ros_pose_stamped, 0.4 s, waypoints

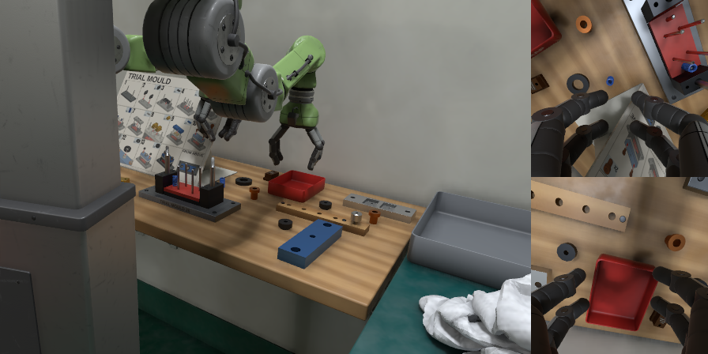R 476 -286 107, 4 0 -100, 8 100 1, 70, tips 18 -43 147, 18 43 147, -18 43 147, -18 -43 146. L 488 -75 149, 0 1 -100, -64 77 1, 24, tips 18 20 146, 18 -20 146, -18 -20 146, -18 20 146. Base. Camera -512 -383 388, 93 16 -32, 19 -98 7
right_pose: {position: {x: 0.4763, y: -0.2856, z: 0.1068}, orientation: {x: 0.040, y: 0.999, z: 0.003, w: 0.020}}
right_gripper: {position: 0.0703}
right_thumb: {thumb_x: 0.0185, thumb_y: -0.0430, thumb_z: 0.1467}
right_index: {index_x: 0.0184, index_y: 0.0433, index_z: 0.1466}
right_middle: {middle_x: -0.0184, middle_y: 0.0432, middle_z: 0.1469}
right_ring: {ring_x: -0.0184, ring_y: -0.0430, ring_z: 0.1464}
left_pose: {position: {x: 0.4876, y: -0.0752, z: 0.1486}, orientation: {x: 0.340, y: -0.940, z: -0.003, w: 0.001}}
left_gripper: {position: 0.0238}
left_thumb: {thumb_x: 0.0184, thumb_y: 0.0197, thumb_z: 0.1463}
left_index: {index_x: 0.0184, index_y: -0.0200, index_z: 0.1462}
left_middle: {middle_x: -0.0184, middle_y: -0.0197, middle_z: 0.1464}
left_ring: {ring_x: -0.0184, ring_y: 0.0197, ring_z: 0.1462}
base: {forward: 0.0000, left: 0.0000, turn_left: 0.000}

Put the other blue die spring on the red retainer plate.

right_pose: {position: {x: 0.4840, y: -0.3613, z: 0.0948}, orientation: {x: -0.193, y: 0.981, z: 0.004, w: 0.012}}
right_thumb: {thumb_x: 0.0185, thumb_y: -0.0431, thumb_z: 0.1467}
right_index: {index_x: 0.0184, index_y: 0.0435, index_z: 0.1466}
right_middle: {middle_x: -0.0184, middle_y: 0.0431, middle_z: 0.1469}
right_ring: {ring_x: -0.0184, ring_y: -0.0431, ring_z: 0.1462}
left_pose: {position: {x: 0.4855, y: -0.0996, z: 0.0778}, orientation: {x: 0.340, y: -0.940, z: -0.001, w: 0.000}}
left_gripper: {position: 0.0240}
left_thumb: {thumb_x: 0.0184, thumb_y: 0.0199, thumb_z: 0.1463}
left_index: {index_x: 0.0184, index_y: -0.0204, index_z: 0.1463}
left_middle: {middle_x: -0.0184, middle_y: -0.0197, middle_z: 0.1461}
left_ring: {ring_x: -0.0184, ring_y: 0.0195, ring_z: 0.1464}
